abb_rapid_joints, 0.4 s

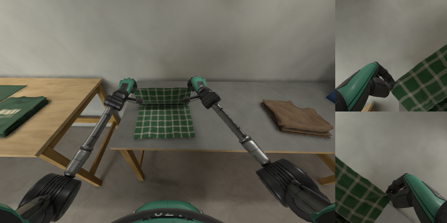R joints 34 23 -31 86 -7 -26 41, 692 -137 202, 70 12 -70, 69 12 71, 0, tips 16 49 121, 24 56 126, 4 53 125, -12 49 122, -28 51 109. L joints 26 20 -18 91 -1 -27 26, 679 194 199, 70 -6 -71, -71 7 -71, 0, tips 13 -48 121, 17 -57 125, 4 -55 123, -12 -52 122, -28 -54 109. Torso joints 319. Base. Head 0 42. Camera 107 0 578, 71 0 -71, 0 -100 0
T_ROB_R: MoveAbsJ [34.3,23.4,-31.3,86.2,-6.9,-26.3,41.2], vmax, fine, tool0;
T_ROB_R: g_MoveTo 0.0;
T_ROB_R: Set_thumb [16.3,49.2,120.8];
T_ROB_R: Set_index [23.6,55.8,125.5];
T_ROB_R: Set_middle [4.4,53.5,124.5];
T_ROB_R: Set_ring [-12.4,49.4,121.8];
T_ROB_R: Set_little [-27.5,51.2,109.3];
T_ROB_L: MoveAbsJ [25.9,20.0,-17.6,90.7,-1.4,-27.4,26.2], vmax, fine, tool0;
T_ROB_L: g_MoveTo 0.0;
T_ROB_L: Set_thumb [12.7,-48.0,120.7];
T_ROB_L: Set_index [16.8,-57.2,124.9];
T_ROB_L: Set_middle [4.3,-55.1,123.5];
T_ROB_L: Set_ring [-12.3,-52.0,121.8];
T_ROB_L: Set_little [-27.9,-53.9,109.1];
Set_torso [319.3];
Set_base [0.0,0.0,0.0];
Set_head [0.1,42.0];

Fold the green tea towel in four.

T_ROB_R: MoveAbsJ [25.3,23.1,-28.0,91.5,-12.3,-24.7,42.5], vmax, fine, tool0;
T_ROB_R: Set_thumb [19.6,75.6,104.7];
T_ROB_R: Set_index [19.0,34.1,115.3];
T_ROB_R: Set_middle [4.9,45.1,120.2];
T_ROB_R: Set_ring [-12.4,49.3,121.8];
T_ROB_L: MoveAbsJ [17.3,19.0,-15.3,95.8,-5.5,-25.0,27.2], vmax, fine, tool0;
T_ROB_L: Set_thumb [20.1,-73.9,104.6];
T_ROB_L: Set_index [19.8,-37.4,116.1];
T_ROB_L: Set_middle [4.8,-48.1,120.0];
T_ROB_L: Set_ring [-12.3,-52.4,121.8];
Set_base [0.1,0.0,0.0];
Set_head [-0.1,42.0];
